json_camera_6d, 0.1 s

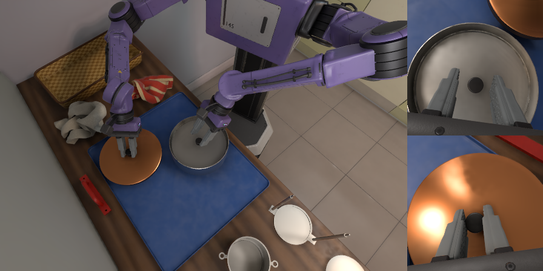R -252 57 766, -2 87 49, -100 -3 1, 24. L -12 3 749, -44 66 60, -56 -73 39, 43. Base. Camera 774, 0 -47 -88
{"right": {"position": [-0.252, 0.057, 0.766], "rotation": [-0.024, 0.487, -0.873, -1.000, -0.027, 0.012], "gripper": 0.024}, "left": {"position": [-0.012, 0.003, 0.749], "rotation": [-0.697, 0.168, -0.698, -0.563, -0.730, 0.387], "gripper": 0.043}, "base": [0.000, 0.000, 0.000]}

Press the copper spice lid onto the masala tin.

{"right": {"position": [-0.222, 0.029, 0.723], "rotation": [-0.016, 0.488, -0.873, -1.000, -0.019, 0.008], "gripper": 0.013}, "left": {"position": [0.011, -0.013, 0.686], "rotation": [-0.665, 0.224, -0.713, -0.623, -0.693, 0.364], "gripper": 0.074}, "base": [0.000, 0.000, 0.000]}
